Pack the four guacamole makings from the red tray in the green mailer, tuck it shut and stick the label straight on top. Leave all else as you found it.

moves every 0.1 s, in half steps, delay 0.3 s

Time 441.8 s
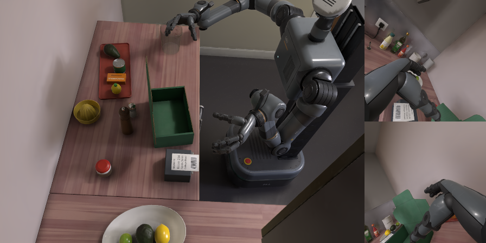C557 R515726511497518402409460496096t517487622i529606624m506607625r482607621e611747607 L541714381401513507507498600096t517513622i529394624m506393625r482393621e622792414

hold
R500496500 L500496500
R500488500e500488500 L500488500e500488500
R500476500e500476500 L500476500e503476501
R502466499e500464500 L502464499e503464501
R502456499e500458500 L502456499e497458499
R500446500e498450501 L500448500e488452496
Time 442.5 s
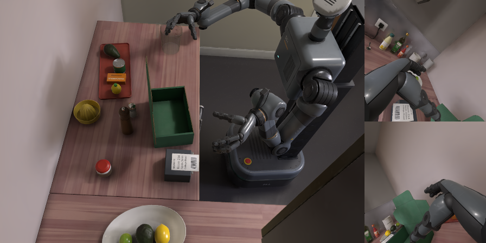C557 R515724511497518402409460496096t517487622i529606624m506607625r482607621e611746607 L541713381401513507507498600096t517513622i529394624m506393625r482393621e622791414

R498452501e498454501 L500452500e492456496
R500460500e500458500 L500458500e499458498
R500460500e500460500 L500460500e503460501
R500458500e500458500 L500458500e501458502
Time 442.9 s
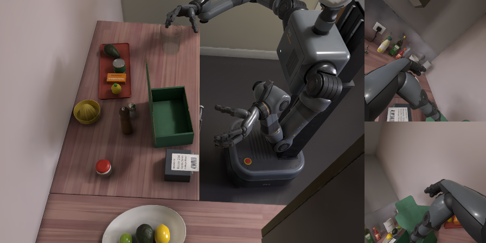C557 R515714511497518402409460496096t517487622i529606624m506607625r482607621e611737607 L541702381401513507507498600096t517513622i529394624m506393625r482393621e621782414

R500458500e500458500 L500458500e501458502
R500458500e500458500 L500458500e502458499
R502458499e500460500 L500458500e502458499
R502456499e500458500 L500456500e498458501
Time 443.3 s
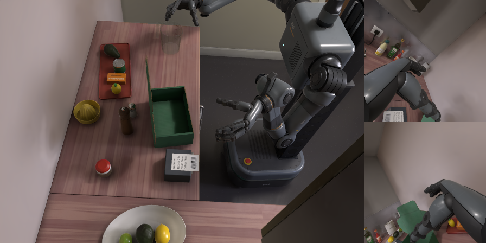C557 R515705511497518402409460496096t517487622i529606624m506607625r482607621e611728607 L541693381401513507507498600096t517513622i529394624m506393625r482393621e621772413

R500458500e500458500 L500458500e500458500
R500458500e500458500 L502460499e502460499
R500460500e500460500 L500460500e500460500
R500460500e500460500 L500460500e500460500
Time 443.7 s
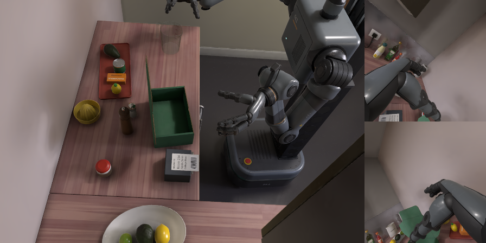C557 R515695511497518402409460496096t517487622i529606623m506607625r482607621e611718607 L541684381401513507507498600096t517513622i529394624m506393625r482393621e620763413

R500460500e500460500 L500460500e503460501
R500464500e502462499 L500464500e508462504
R500474500e503470497 L502474499e515468507
R500486500 L502486499e512482504
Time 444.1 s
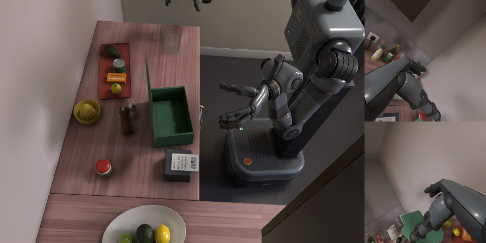C557 R515687511497518402409460496096t517487622i529606623m506607625r482607621e611709607 L541675381401513507507498600096t517513622i529394624m506393625r482393621e620754413

hold
hold
L498498501
B505500507
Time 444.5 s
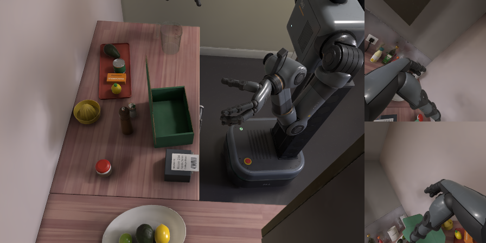C557 R515682511497518402409460496096t517487622i529606623m506607625r482607621e611703607 L542670381401513507507498600096t517513622i529394624m506393625r482393621e623747414

B513500521
B523501539
R492504494 L492504494 B532502554
R490504491 L493506492 B538502563
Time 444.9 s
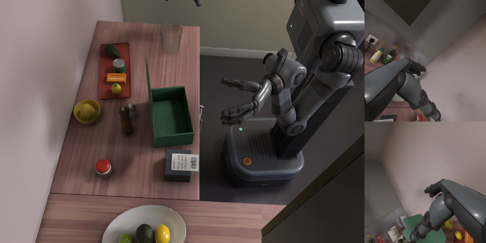C557 R514681509498518402409459495096t517487622i529606623m506607625r482607621e610703607 L542670380401513506506498600096t517513622i529394624m506393625r482393621e622747414

B542503566
R501498497 B543503568
L504498499 B542503567
B538502560
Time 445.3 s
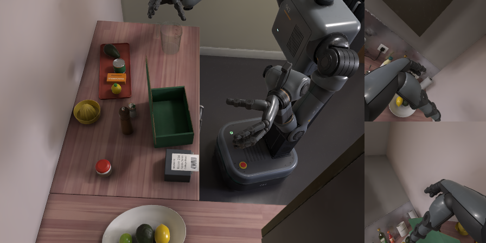C557 R497682482514518403411460480096t517487622i529606623m506607625r482607621e580703596 L547670359401513489489498599096t517513622i529394624m506393625r482393621e621747407

B532502550
B524501537
L504496505 B515501522
R505496509
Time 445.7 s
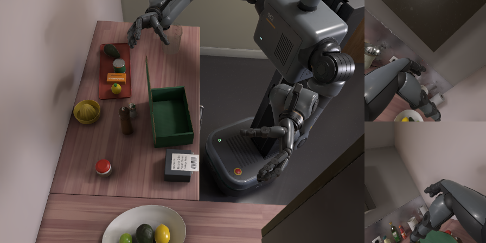C557 R485682447533518407417460462096t517487622i529606623m506607625r482607621e542703574 L557670336405513470470498595096t517513622i529394623m506393625r482393621e620747398

L503494509
L503496508
hold
hold
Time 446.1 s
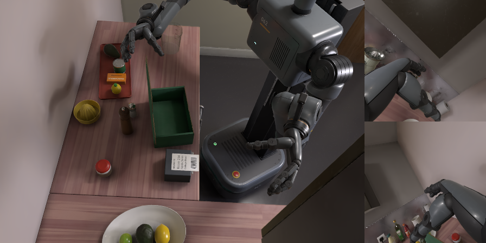C557 R482682437539518409419460457096t517487622i529606623m506607625r482607621e528703564 L560670330407513465464498593096t517513622i529394623m506393625r482393621e620747394

hold
hold
hold
hold
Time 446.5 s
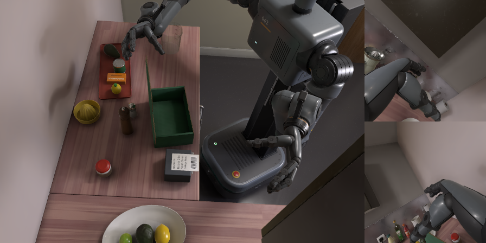C557 R482682437538518409419460458096t517487622i529606623m506607625r482607621e529703565 L560670331407513465464498593096t517513622i529394623m506393625r482393621e620747395

hold
hold
R494498502501504502500
R483494506500510506500
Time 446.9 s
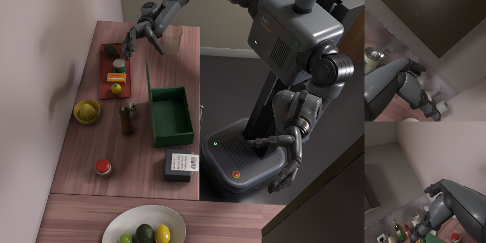C557 R482682437538518409419460458096t517487622i529606623m506607625r482607621e529703565 L560670331407513465464498593096t517513622i529394623m506393625r482393621e620747395

R469490513501520510500
R454488519503530514500
R442488527508538516500
R431490539512544517500
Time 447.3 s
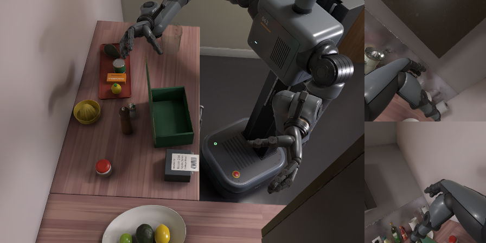C557 R479681438533519407418457462096t517487622i529606624m506607625r482607621e529703565 L560670331407513465464498593096t517513622i529394623m506393625r482393621e620747395

R426494554519550517500e513500512
R426504567527552516500e517510511
R432518577538552512500e519514512
R439526590545552507500e519512512
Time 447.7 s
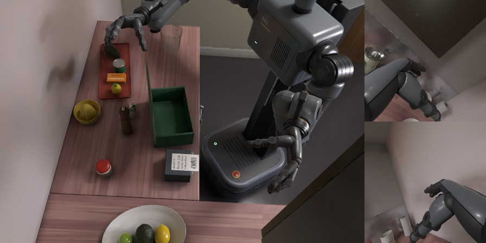C557 R464679445501527404416449485096t517487622i529606623m506607625r482607621e531704566 L560670331407513465464498593096t517513622i529394623m506393625r482393621e620747395

R450536598551548501500e519510512
R467544603556542495500e520508514
R484548605557534488500e517504513
R503550603558526484500e519506512
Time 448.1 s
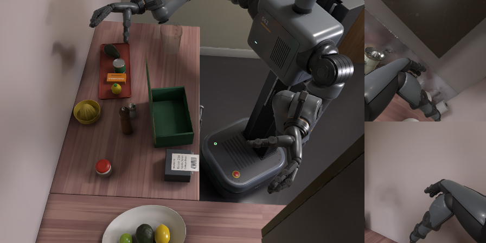C557 R448684464463552423417444502096t517487622i529606623m506607625r482607621e535706569 L560670331407513465464498593096t517513622i529394623m506393625r482393621e620747395

R515548596557520480500e517502511
R525542587552514479500e514500510
R528534573546508479500e512500509
R530528559538504480500e508498506
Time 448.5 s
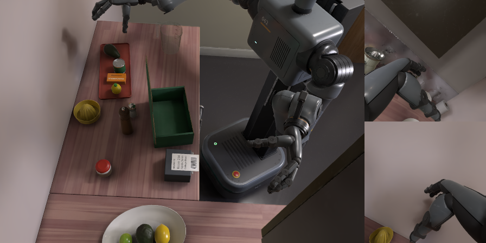C557 R445695488455580461413451500096t517487622i529606623m506607625r482607621e539707572 L560670331407513465464498593096t517513622i529394623m506393625r482393621e620747394

R527520546530502483500e506498504
R519514529519500489500e503498503
R509506514511500494500e501498502
hold
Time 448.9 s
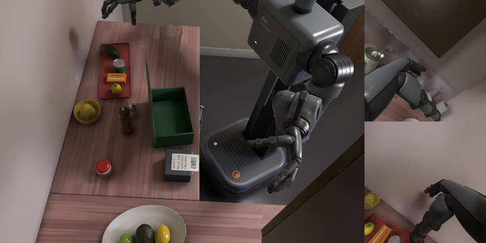C557 R451702505465593491407465492096t517487622i529606623m506607625r482607621e542708574 L560670331407513465464498593096t517513622i529394623m506393625r482393621e620747395

hold
hold
hold
Re497514492
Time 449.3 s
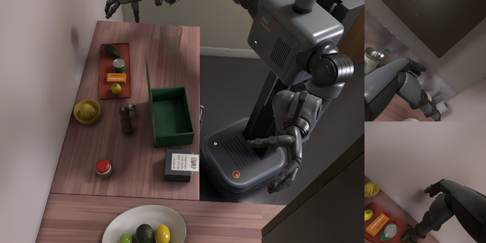C557 R453704508469595498405469490096t517487622i529606623m506607625r482607621e543707574 L560670331407513465464498593096t517513622i529394623m506393625r482393621e620747395

Re492544473
Re490566453
Re490570442
Re491564438
Re491560433
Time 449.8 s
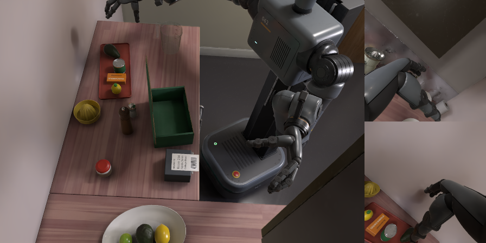C557 R453704508469595497405469490096t517487622i529606623m506607625r482607621e542712572 L560670331407513465464498593096t517513622i529394623m506393625r482393621e620747394

Re492554429
R500500500500500500500e493548426
Re492542424
R499500498e493536422
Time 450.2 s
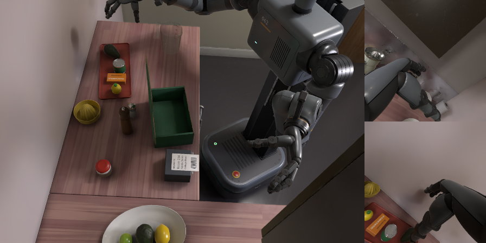C557 R453704508469595497405469490096t517487622i529606623m506607625r482607621e540726558 L560670331407513465464498593096t517513622i529394623m506393625r482393621e620747395

Re497522444
hold
hold
hold
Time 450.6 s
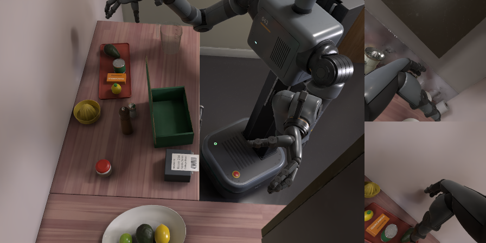C557 R453704508470595497405469490096t517487622i529606623m506607625r482607621e539736542 L560670331407513465464498593096t517513622i529394623m506393625r482393621e620747394

R489544498t500504501i500496501m500496500r500496500
R478590493500498500500m500495500r500495500
R474610492i500496501m500495500
R475606494t500502501r500498500
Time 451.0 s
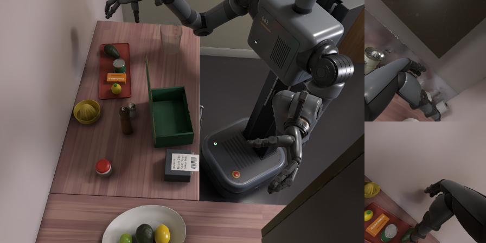C557 R453704508470595497405469490096t517487622i529606623m506607625r482607621e539736539 L560670331407513465464498593096t517513622i529394623m506393625r482393621e620747395

R476606494m500499500
R476604494
R481598494501498502500
R484590497
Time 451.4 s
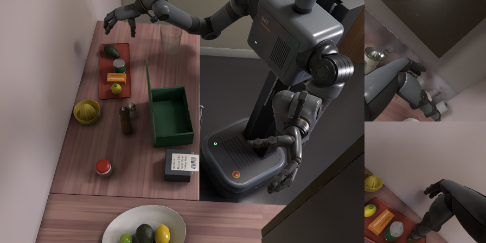C557 R448725506470595497405470489093t517491623i529601625m506602625r482602621e549743539 L560670331407513465464498593096t517513622i529394623m506393625r482393621e620747395

R489584500
R494572500498500501500
R498544501
hold
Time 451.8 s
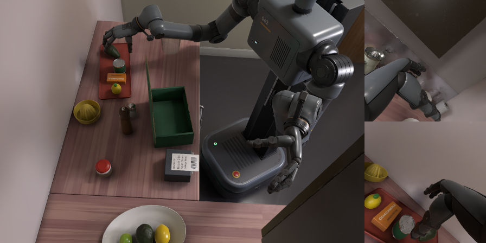C557 R443747505469595497406469488092t517492624i529601625m506601625r483601621e557746538 L560670331407513465464498593096t517513622i529394623m506393625r482393621e620747395

hold
hold
hold
hold
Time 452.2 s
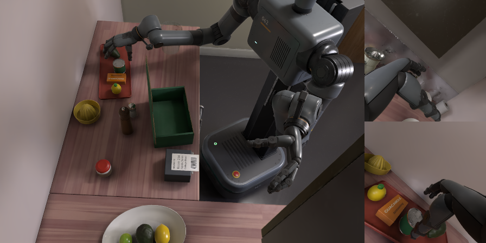C557 R442757505469595497406469488092t517492624i529601625m506601625r483601621e560748537 L560670331407513465464498593096t517513622i529394623m506393625r482393621e620747395

R500498500
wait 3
R499520503503494501500t500505500i500495500m500495500r500495500
R497542503503490501500
R494550502503492501500t500504500i500496500m500495500r500495500
R494546500t499504500i500496500m500495500r500495500
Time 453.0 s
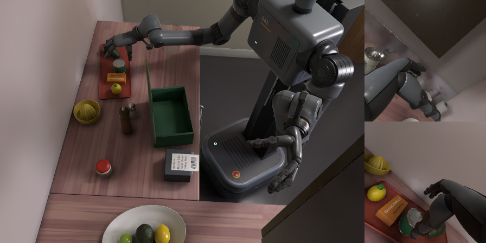C557 R442756505469595497406469488092t517492624i529601625m506601625r483601621e560748537 L560670331407513465464498593096t517513622i529394623m506393625r482393621e620747395

R493544498t499504500i500496500m500495500r500495500
R494540500t500504500i500496500m500495500r500495500
R496524499t500504500i500496500m500495500r500495500
Rt500504500i500496500m500495500r500495500
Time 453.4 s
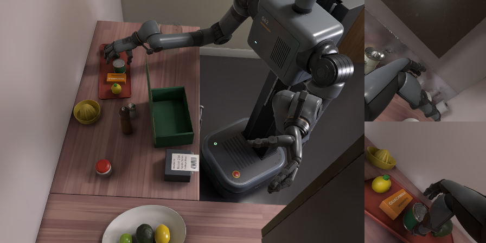C557 R441766505469595497407469483080t517498624i528595625m506595625r483595621e562748538 L560670331407513465464498593096t517513622i529394623m506393625r482393621e620747395

Rt500504500i500496500m500495500r500495500
Rt500498500i500496500m500495500r500495500
Ri500496500m500495500r500495500
Ri500496500m500495500r500495500
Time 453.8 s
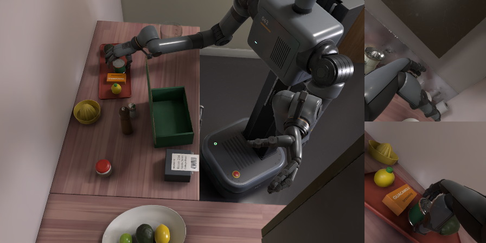C557 R440772505468595497407468482069t517504624i527589625m506588625r484588621e562748537 L560670331407513465464498593096t517513622i529394623m506393625r482393621e620747395

Ri500496500m500495500r500495500
Ri500496500m500495500r500495500
Ri500496500m500495500r500495500
Rt500499500i500495500m500495500r500495500
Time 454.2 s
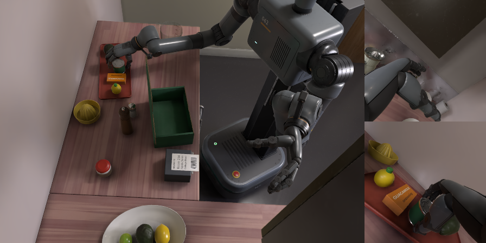C557 R440772505468595497407468483064t517502624i527584625m506582625r484582621e562748537 L560670331407513465464498593096t517513622i529394623m506393625r482393621e620747395

Ri500495500m500495500r500495500
Ri499495500m500495500r500495500
Rt500499500i499494500m500495500r500495500
Ri499494500m500500499r500495500
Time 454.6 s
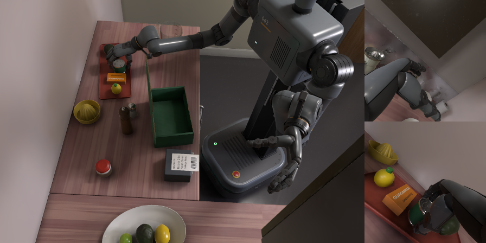C557 R440772505468595497407468483059t517502624i526579625m506576625r485576621e562748537 L560670331407513465464498593096t517513622i529394623m506393625r482393621e620747395

Ri499494500m500501500r500495500
Rt500499500i499494500r500495500
Rt500503500i500498499m500499500r500498500
Rt501508501i500497499m500497500
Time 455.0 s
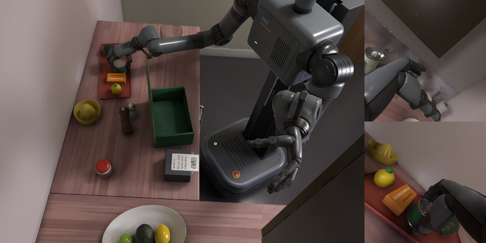C557 R440772505468595497407468483055t517500624i526572625m506572625r485569621e562748537 L560670331407513465464498593096t517513622i529394623m506393625r482393621e620747395

Rt501513501i500496499m500496499
Rt501511501i500495499
Ri499493498m500497499r500499500
Rt500510500
